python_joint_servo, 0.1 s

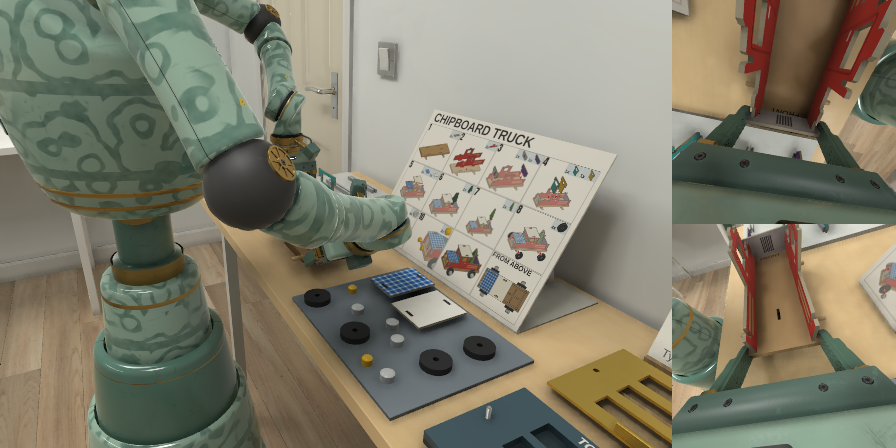R joints 22 34 -56 81 114 -63 107, 328 -86 40, -13 78 -61, 99 16 0, 91. L joints 71 29 -120 111 74 -73 -143, 295 123 71, 1 0 -100, -99 -17 -1, 91. Torso joints 463. Base. Camera 79 -873 450, 28 88 -39, 95 -31 0
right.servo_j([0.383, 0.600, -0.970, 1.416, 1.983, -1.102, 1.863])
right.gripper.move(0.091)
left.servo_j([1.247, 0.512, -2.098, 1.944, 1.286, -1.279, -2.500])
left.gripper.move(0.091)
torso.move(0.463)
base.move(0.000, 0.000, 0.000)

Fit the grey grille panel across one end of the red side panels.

right.servo_j([0.380, 0.600, -0.968, 1.417, 1.982, -1.099, 1.858])
right.gripper.move(0.081)
left.servo_j([1.239, 0.520, -2.100, 1.956, 1.269, -1.270, -2.496])
left.gripper.move(0.081)
